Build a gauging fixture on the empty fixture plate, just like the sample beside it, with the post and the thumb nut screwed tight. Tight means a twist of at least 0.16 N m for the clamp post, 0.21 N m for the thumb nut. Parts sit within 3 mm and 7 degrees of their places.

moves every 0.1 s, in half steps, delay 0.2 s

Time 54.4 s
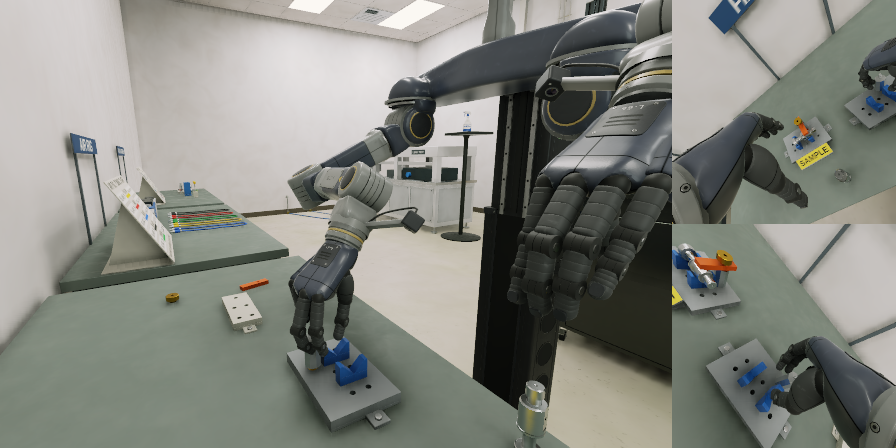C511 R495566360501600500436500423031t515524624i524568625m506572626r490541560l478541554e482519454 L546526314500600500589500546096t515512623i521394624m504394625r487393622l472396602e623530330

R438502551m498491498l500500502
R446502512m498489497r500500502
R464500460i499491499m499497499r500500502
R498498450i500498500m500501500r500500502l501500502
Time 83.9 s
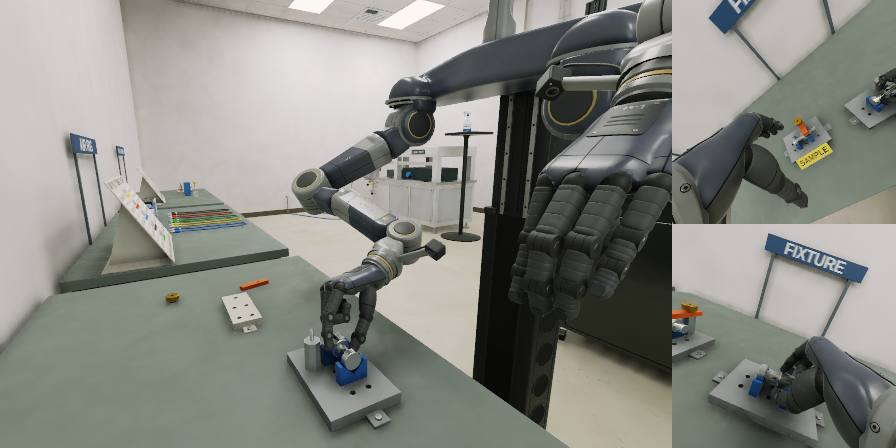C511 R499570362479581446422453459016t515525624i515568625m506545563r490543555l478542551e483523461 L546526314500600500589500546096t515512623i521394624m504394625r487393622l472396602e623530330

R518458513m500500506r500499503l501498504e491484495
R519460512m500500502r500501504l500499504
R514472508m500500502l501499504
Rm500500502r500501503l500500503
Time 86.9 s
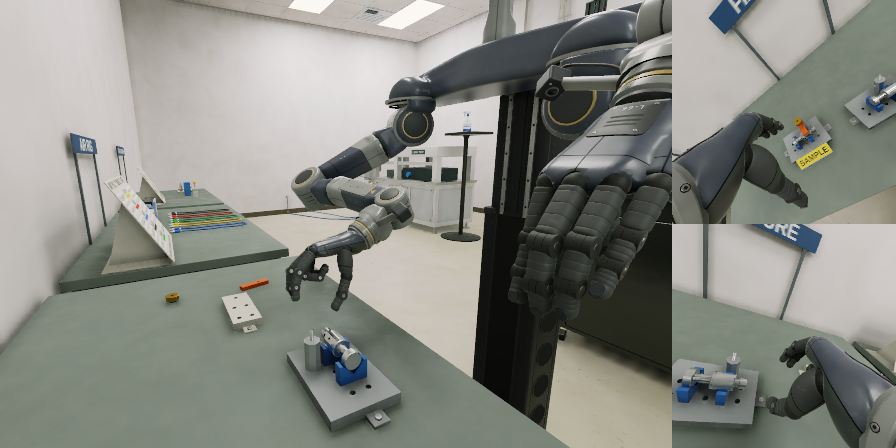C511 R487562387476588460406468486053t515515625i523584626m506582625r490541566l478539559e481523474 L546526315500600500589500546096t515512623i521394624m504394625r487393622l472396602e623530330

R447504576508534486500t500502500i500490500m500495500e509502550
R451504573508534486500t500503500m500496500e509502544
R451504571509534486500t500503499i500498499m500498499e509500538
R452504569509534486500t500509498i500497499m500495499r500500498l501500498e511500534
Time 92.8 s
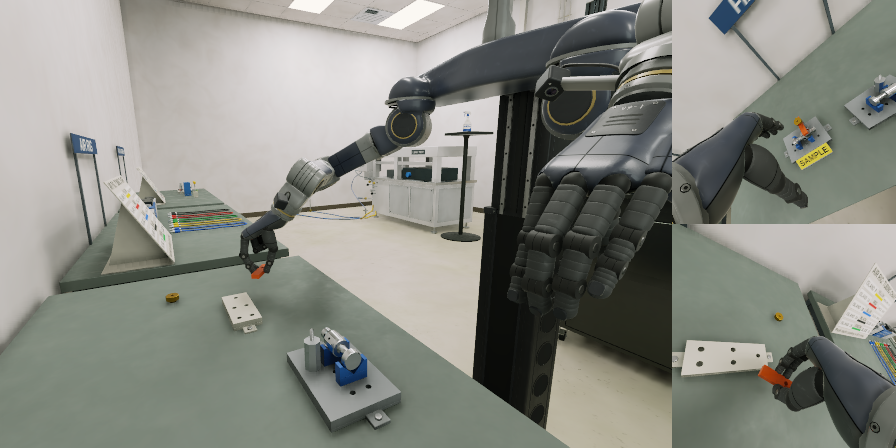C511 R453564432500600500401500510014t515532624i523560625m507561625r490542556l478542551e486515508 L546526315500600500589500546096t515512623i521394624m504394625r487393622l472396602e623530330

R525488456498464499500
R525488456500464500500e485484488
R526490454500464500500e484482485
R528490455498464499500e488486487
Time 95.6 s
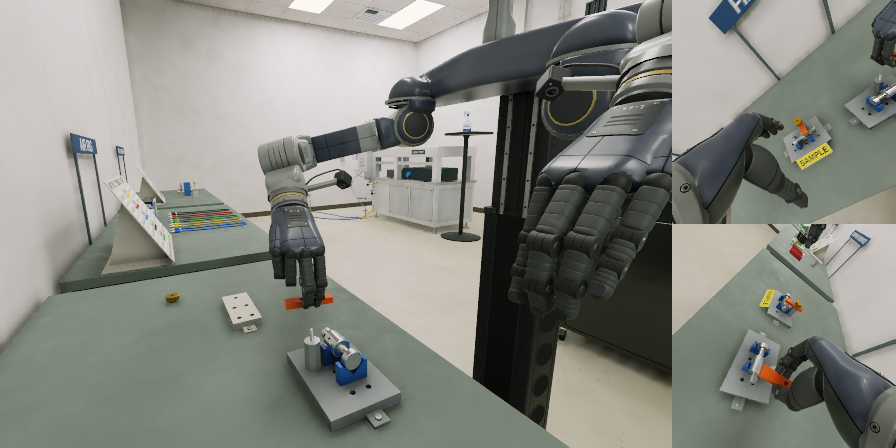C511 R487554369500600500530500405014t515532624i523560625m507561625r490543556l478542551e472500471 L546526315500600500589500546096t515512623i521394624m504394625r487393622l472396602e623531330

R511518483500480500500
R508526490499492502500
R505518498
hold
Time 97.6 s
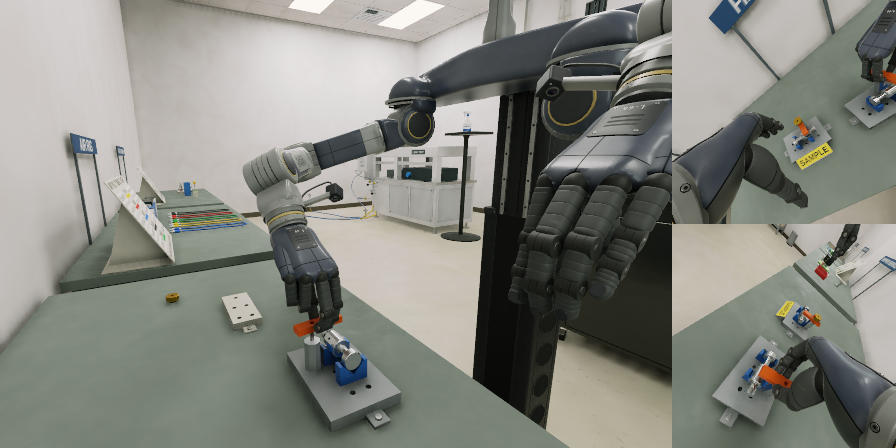C511 R491560362502600502552500415014t515532624i523560625m507561625r490543556l478542551e475505459 L546526314500600500589500546096t515512623i521394624m504394625r487393622l472396602e623530330

R501508503
R501508503
R501508503
R501508503
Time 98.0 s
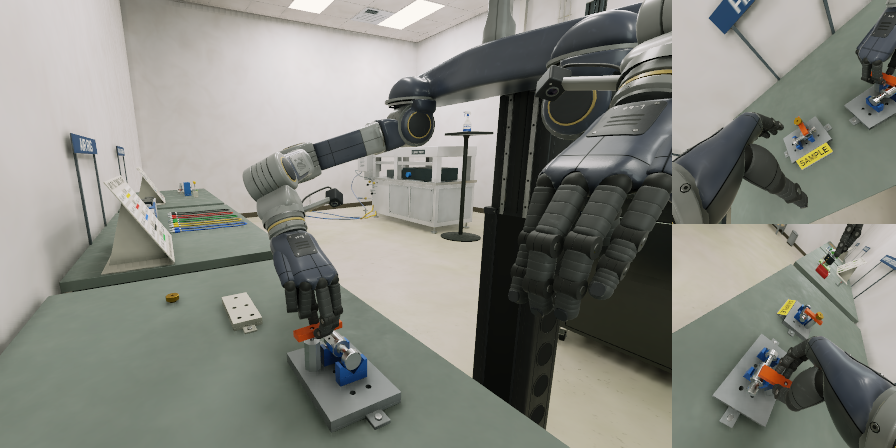C511 R491562362502600502552500415014t515532624i523560625m507561625r490543556l478542551e475506459 L546526314500600500589500546096t515512623i521394624m504394625r487393622l472396602e623530330

R501504503
hold
hold
Rt501506499i500498500m500498500
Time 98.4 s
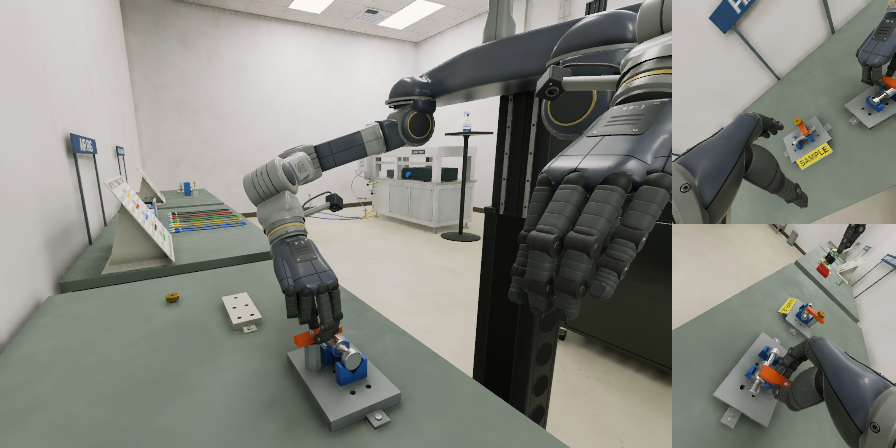C511 R491564362502600502552501415014t515532624i523560625m507561625r490543556l478542551e476507459 L546526314500600500589500546096t515512623i521394624m504394625r487393622l472396602e623530330

Rt500501500i500499500m500499500
Rt500498500i500501500m500501500
Rt500497500i500503500m500503500
Rt500497500i500504500m500504500
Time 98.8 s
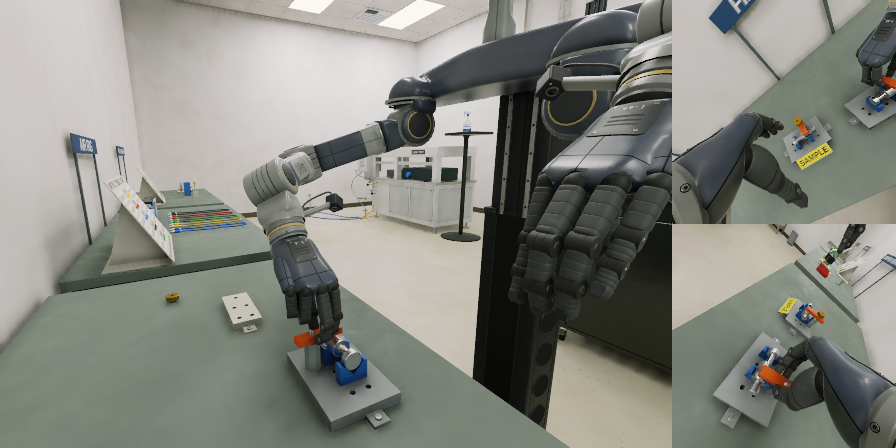C511 R491564362502600502552500415015t515531624i524561625m507561625r490543556l478542551e476507459 L546526314500600500589500546096t515512623i521394624m504394625r487393622l472396602e623530330

R501496503t500496500i500505500m500505500r500499502l500499501
R501480503i500504500m500504500r500496504l501497503
R498462506t500497500i500504500m500504500r500499505l500499504
R477462521500508500500t500495500i500506500m500506500r500499503l500499503
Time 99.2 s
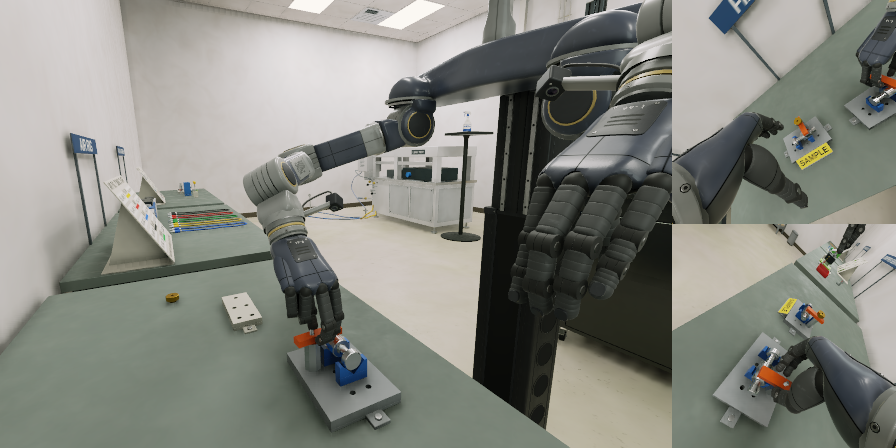C511 R491563362502600502552500415025t515527624i524566625m507566625r490542557l478541551e476507459 L546526314500600500589500546096t515512623i521394624m504394625r487393622l472396602e623530330

R456472537500516500500r500501504l500501504e488482538
R435488552500524500500r500500504l501499504e489488558
R421502562500528500500l501499504e494498566
R417508565500530500500r500500502e498504566
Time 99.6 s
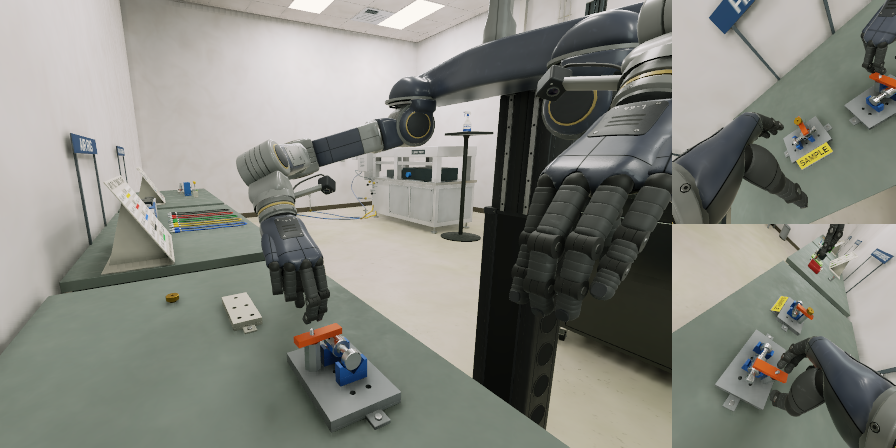C511 R484556367502600501545500411035t515522624i524572625m507572625r490541562l478540557e474503464 L546526314500600500589500546096t515512623i521394624m504394625r487393622l472396602e623530330

R419506565500530500500e502504563
R419506565499528502500r500499501e504504557
R417508565499530502500e505500553
R417508565502530501500
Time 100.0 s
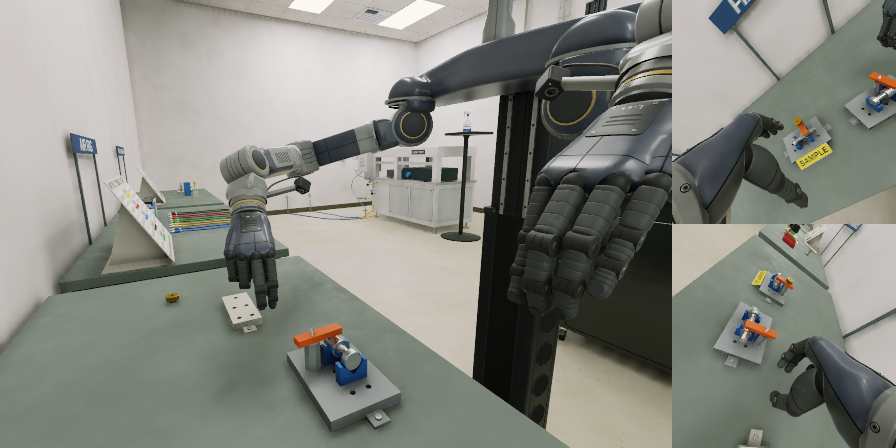C511 R465557381502600501523500403036t515521624i524573625m507573625r490541565l479539560e473503479 L546526315500600500589500546096t515512623i521394624m504394625r487393622l472396602e623531330

R417508565502530501500
R418510563499530502500
R418510563499530502500e509500533
R417510565499530502500e505498526
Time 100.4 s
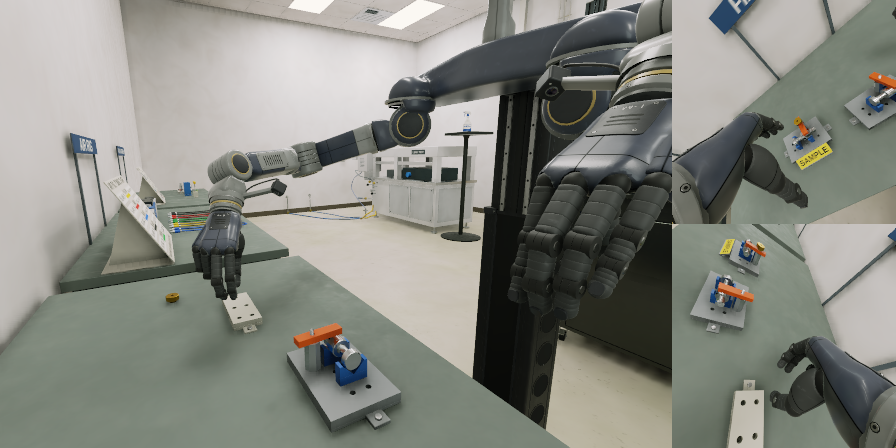C511 R447560395502600501500501400037t515521624i524573625m507573625r490540566l479539560e475504490 L546526315500600500589500546096t515512623i521394624m504394625r487393622l472396602e623530330

R417510565499530502500e505502519
R418510563499530502500e506506513
R418512563501530503500e502502505
R418512563502528501500
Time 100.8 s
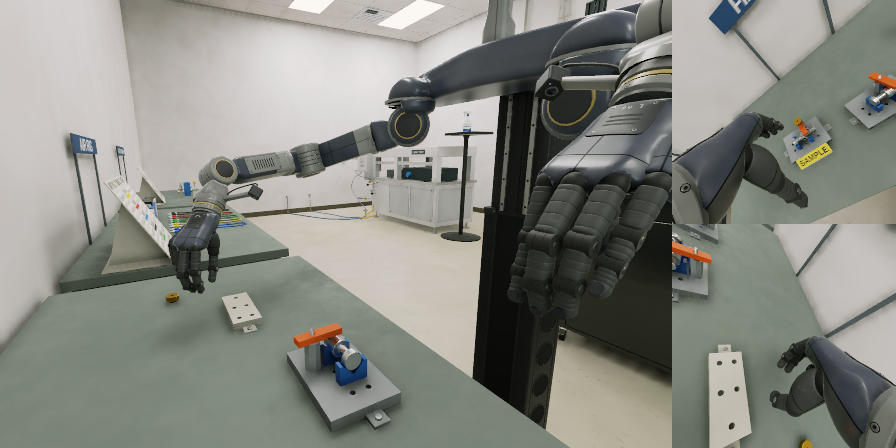C511 R428562409501600500477500403037t515521624i524573625m507573625r490540566l479539560e477504497 L546526315500600500589500546096t515512623i521394624m504394625r487393622l472396602e623530330

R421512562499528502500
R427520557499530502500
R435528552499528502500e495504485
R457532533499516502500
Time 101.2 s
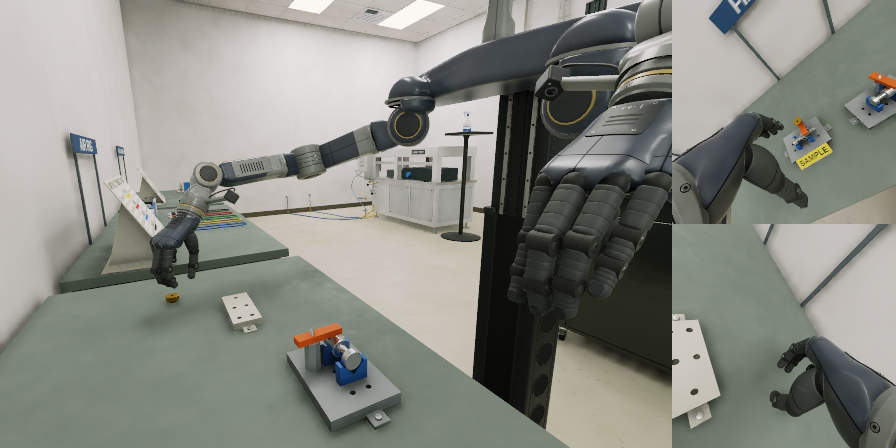C511 R410566423501600499456500410037t515521624i524573625m507573625r490540566l479539560e477506497 L546526315500600500589500546096t515512623i521394624m504394625r487393622l472396602e623530330

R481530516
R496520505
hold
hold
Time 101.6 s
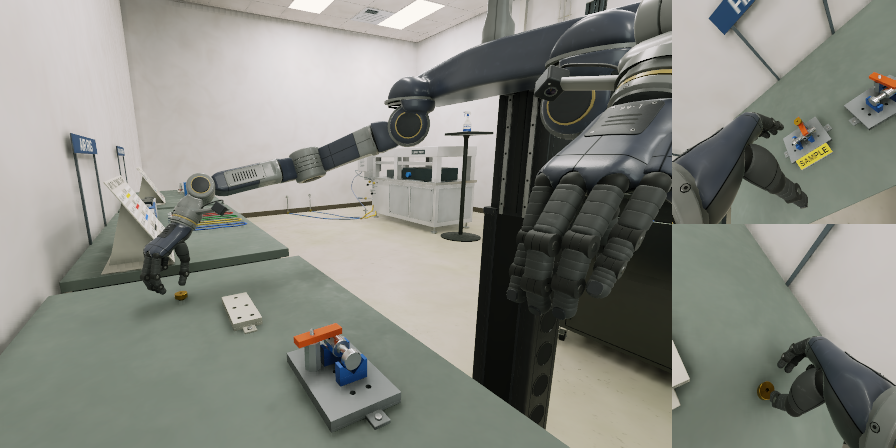C511 R402573429501600499447500415037t515521624i524573625m507573625r490540566l479539560e477508494 L546526315500600500589500546096t515512623i521394624m504394625r487393622l472396602e623530330

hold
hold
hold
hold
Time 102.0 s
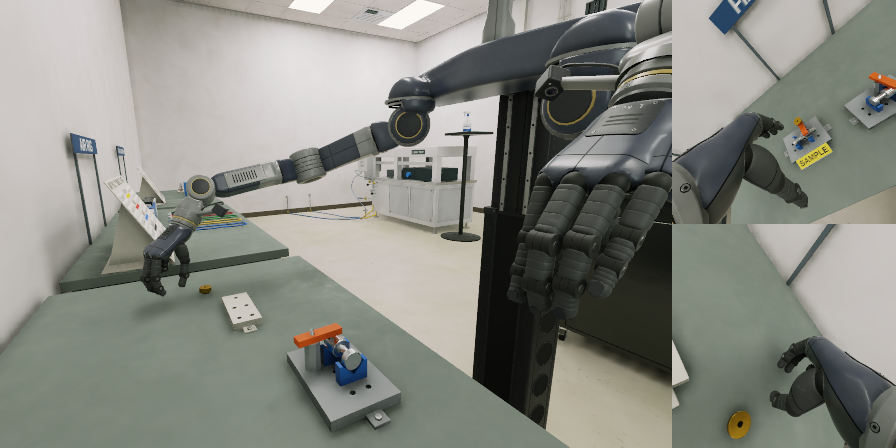C511 R401573429500600499447499415037t515521624i524573625m507573625r490540566l479539560e477508494 L546526315500600500589500546096t515512623i521394624m504394625r487393622l472396602e623530330

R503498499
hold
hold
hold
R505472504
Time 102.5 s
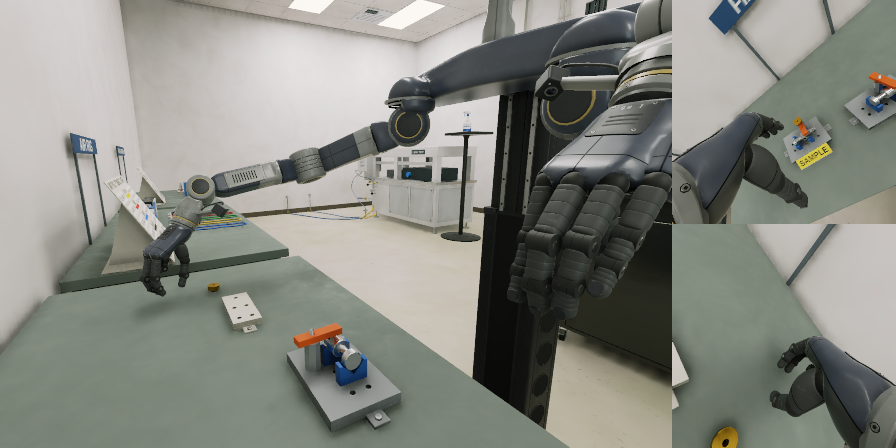C511 R401573429500600499447499415037t515521624i524573625m507573625r490540566l479539560e477508494 L546526315500600500589500546096t515512623i521394624m504394625r487393622l472396602e623530330

R514450509
R541458533
R568480556e536492591
R579504562503502499500e544500587
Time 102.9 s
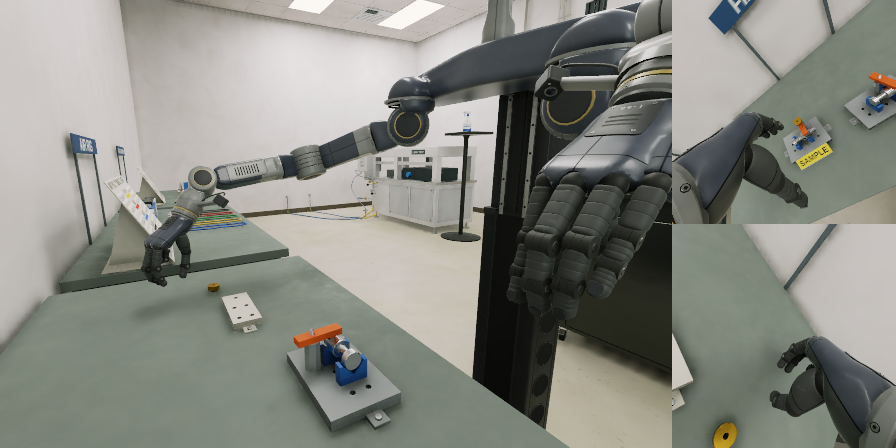C511 R404566430500600499447499415037t515521624i524573625m507573625r490540566l479539560e477506497 L546526315500600500589500546096t515512623i521394624m504394625r487393622l472396602e623530330

R571524555e546512569
R547536535e532520538
R520538514e515520510
R507524503
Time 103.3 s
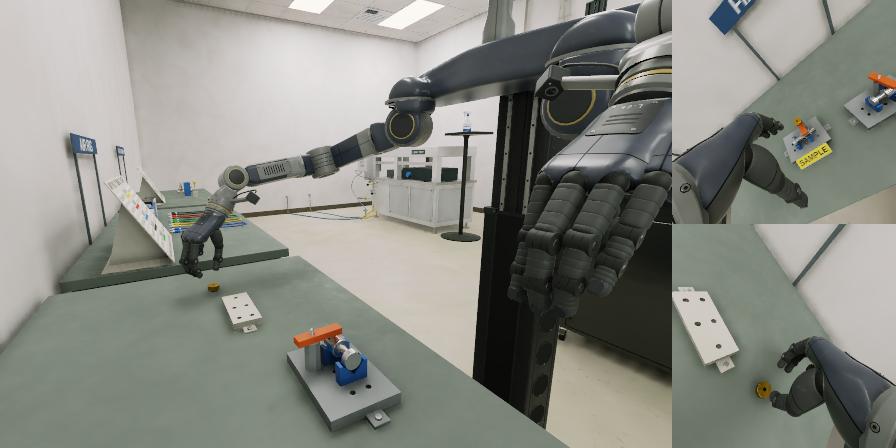C511 R419568443499600501446500416037t515521624i524573625m507573625r490540566l479539560e487506516 L546525315500600500589500546096t515512623i521394624m504394625r487393622l472396602e623531330

hold
hold
hold
R501512503497498501500
